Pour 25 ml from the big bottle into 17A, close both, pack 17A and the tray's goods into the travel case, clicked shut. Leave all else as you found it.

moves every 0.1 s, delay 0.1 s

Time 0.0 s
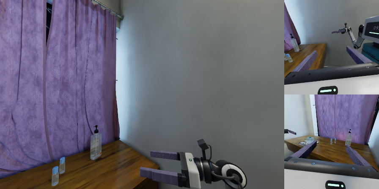C499 R506566346406508532533513594128e577625287 L413571268571512569570491429128e406605174 E452499

hold
E508510
E528535
E554568
E577596
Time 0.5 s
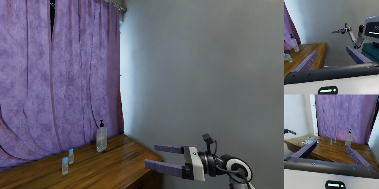C501 R511565346407508535536513592128e579624284 L415569271574512566567491427128e404604178 E458506

E588610
E585605
E566582
E539548
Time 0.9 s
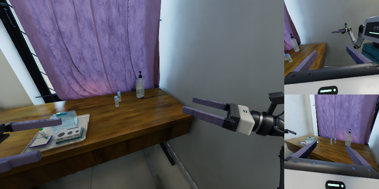C526 R551553335425508565566513574128e594612253 L436558298592512537538491408128e393592213 E478532

hold
hold
hold
hold
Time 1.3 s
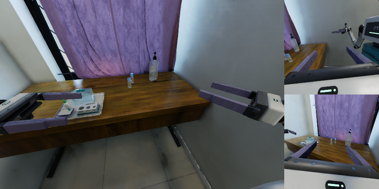C536 R567548327435508576576513564128e597608240 L447553307597512523524491403128e392587230 E482536

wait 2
E504502
E519510
E539520
E549525
E540520
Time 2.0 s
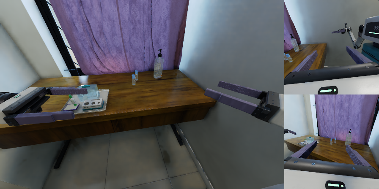C537 R565547326438508578578513561128e592606238 L445551312597512519520491402128e387585237 E488539

hold
hold
hold
hold
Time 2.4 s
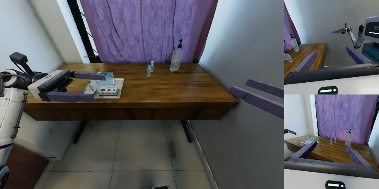C542 R586546311450508586586513549128e600605221 L465550315599512505506491401128e397584249 E494542

hold
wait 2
B506500498
B517500495
B531500492
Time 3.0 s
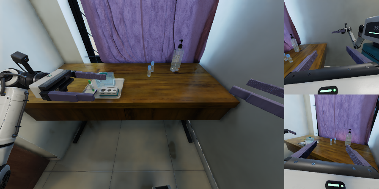C542 R587545312451508587587513548128e600605221 L465550316599512504505491401128e397584250 E494542

B543500488
B552499486
B558499484
B560499483
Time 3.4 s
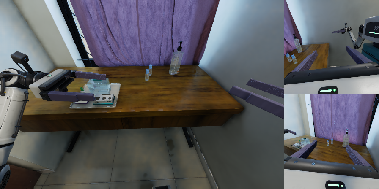C542 R586548317452508587587513547128e598608223 L464553323599512503504491400128e395587254 E494542

B558499484
B552499486
B543499488
B532500491
